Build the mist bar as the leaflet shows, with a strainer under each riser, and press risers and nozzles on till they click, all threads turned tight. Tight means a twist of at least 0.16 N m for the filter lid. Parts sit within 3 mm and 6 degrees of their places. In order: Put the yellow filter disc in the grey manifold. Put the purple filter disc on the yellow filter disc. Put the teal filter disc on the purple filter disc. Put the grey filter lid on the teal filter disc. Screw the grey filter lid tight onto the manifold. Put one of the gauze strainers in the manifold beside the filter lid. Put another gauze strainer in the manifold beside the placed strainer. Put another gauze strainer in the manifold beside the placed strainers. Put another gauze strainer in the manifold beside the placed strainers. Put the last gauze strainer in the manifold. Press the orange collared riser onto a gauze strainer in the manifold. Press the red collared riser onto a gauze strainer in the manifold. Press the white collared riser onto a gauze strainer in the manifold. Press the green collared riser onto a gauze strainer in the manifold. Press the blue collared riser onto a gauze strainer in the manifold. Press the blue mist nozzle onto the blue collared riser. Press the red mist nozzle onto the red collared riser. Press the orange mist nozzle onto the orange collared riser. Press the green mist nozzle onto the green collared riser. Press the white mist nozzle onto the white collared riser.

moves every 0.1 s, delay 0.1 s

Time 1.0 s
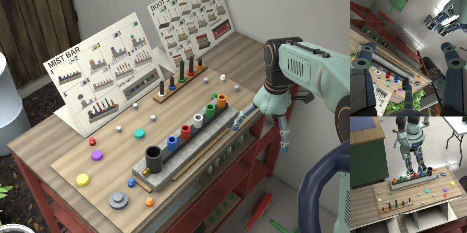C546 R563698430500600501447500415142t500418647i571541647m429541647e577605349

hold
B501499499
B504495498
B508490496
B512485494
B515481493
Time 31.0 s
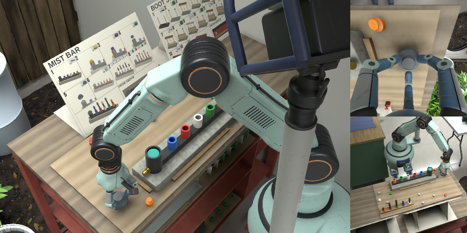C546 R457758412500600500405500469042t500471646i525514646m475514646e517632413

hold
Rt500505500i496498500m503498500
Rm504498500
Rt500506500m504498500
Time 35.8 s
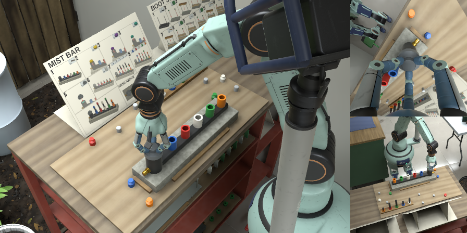C546 R484729437500600500427500569025t500480646i518510645m483511645e549610421

R500501500500550500500
R500501500500550500500
R499501500501551500500
R499501500501551500500
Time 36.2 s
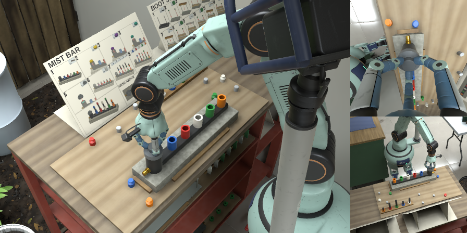C546 R484729437500600500494500600025t500480646i518510645m483511645e548610421

R500501500501551500500
R500501500500551500500
R499501500500551500500
R500500500501551500500
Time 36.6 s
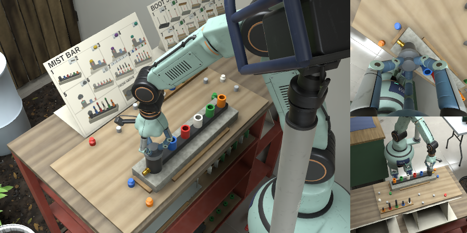C546 R484729437500600499565501576025t500480646i518510645m483511645e548610421

R500500500501550499500
R499501501500551499500
R500501501500540500500
R500501500501519500500
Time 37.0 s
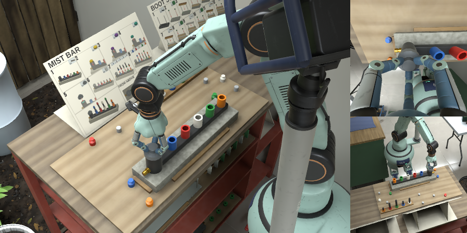C546 R484729437500600500599500512025t500481646i518510645m482511645e548610421

hold
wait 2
R500500500500500500500t500510495i487492493m511492494
Rt500501500i499500500m501500500
Rt500498500i502501500m498501500
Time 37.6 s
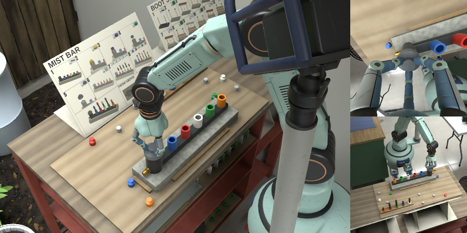C546 R484729437499600500600501502027t500479646i519511646m482512646e549610421

Rt500496500i503502500m497502500
Rt500493500i505503500m495502500
Rt500493500i505503500m494503500
Rt500496500i503502501m496501501
hold
